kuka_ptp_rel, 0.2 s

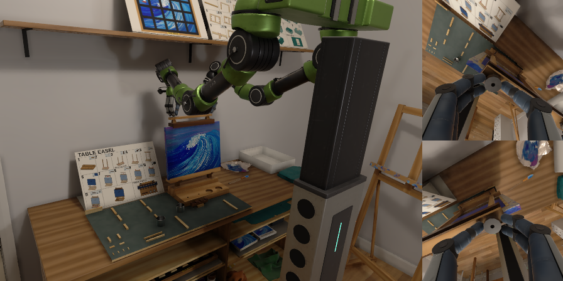R joints -4 53 60 36 -100 127, 727 -109 460, -15 -2 -99, -33 -94 7, 29, tips 0 -23 145, 12 23 147, -12 22 146. L joints -5 51 65 32 -96 137, 727 109 463, -14 1 -99, 51 -86 -8, 25, tips 0 22 145, 12 -20 146, -12 -20 146. Torso joints 805. Base. Camera -545 857 773, 75 -59 -29, -61 -79 6

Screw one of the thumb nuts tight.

R: PTP_REL {A1 0.16, A2 5.01, A3 -10.60, A4 2.85, A5 -6.61, A6 -16.68}
R: GRIP(21.0)
R: SET_thumb({thumb_x 0.0, thumb_y 1.4, thumb_z 0.7})
R: SET_index({index_x 0.0, index_y -2.7, index_z 0.0})
R: SET_middle({middle_x 0.0, middle_y -2.7, middle_z 0.0})
L: PTP_REL {A1 -1.76, A2 -1.83, A3 3.92, A4 -11.20, A5 3.45, A6 15.45}
L: GRIP(8.5)
L: SET_thumb({thumb_x 0.0, thumb_y -14.7, thumb_z -5.4})
L: SET_index({index_x 0.0, index_y 10.8, index_z -3.4})
L: SET_middle({middle_x 0.0, middle_y 9.6, middle_z -2.8})
